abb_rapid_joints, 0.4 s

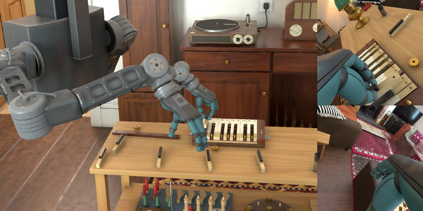R joints 82 31 -75 101 -129 87 -113, 588 -61 345, 0 0 -100, 100 0 0, 96, tips 15 -12 123, 21 106 124, 4 106 125, -13 107 122. L joints -40 3 51 131 35 -64 -11, 226 543 102, -1 7 -100, -90 -43 -2, 7, tips 15 -36 124, 23 -58 125, 6 -57 125, -10 -42 56. Torso joints 393. Base. Camera 1409 -1121 1019, -60 69 -39, 76 64 -4
T_ROB_R: MoveAbsJ [81.8,30.5,-75.4,101.3,-129.3,87.2,-113.4], vmax, fine, tool0;
T_ROB_R: g_MoveTo 96.0;
T_ROB_R: Set_thumb [14.9,-12.0,123.1];
T_ROB_R: Set_index [21.1,105.6,124.2];
T_ROB_R: Set_middle [4.0,106.3,125.3];
T_ROB_R: Set_ring [-12.5,106.7,121.6];
T_ROB_L: MoveAbsJ [-39.5,2.7,50.8,130.5,35.1,-64.3,-11.0], vmax, fine, tool0;
T_ROB_L: g_MoveTo 7.1;
T_ROB_L: Set_thumb [15.1,-35.5,124.0];
T_ROB_L: Set_index [23.3,-57.7,125.0];
T_ROB_L: Set_middle [6.3,-57.5,125.4];
T_ROB_L: Set_ring [-10.2,-42.3,56.2];
Set_torso [393.3];
Set_base [0.0,0.0,0.0];

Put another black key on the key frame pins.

T_ROB_R: MoveAbsJ [81.8,30.5,-75.4,101.2,-129.3,87.2,-113.4], vmax, fine, tool0;
T_ROB_L: MoveAbsJ [-40.2,8.3,44.1,127.6,27.1,-60.7,1.4], vmax, fine, tool0;
T_ROB_L: g_MoveTo 0.0;
T_ROB_L: Set_thumb [15.8,-46.0,120.5];
T_ROB_L: Set_index [22.3,-52.9,123.3];
T_ROB_L: Set_middle [6.4,-51.7,122.3];
T_ROB_L: Set_ring [-10.2,-42.3,56.1];
Set_base [0.0,-0.1,0.0];
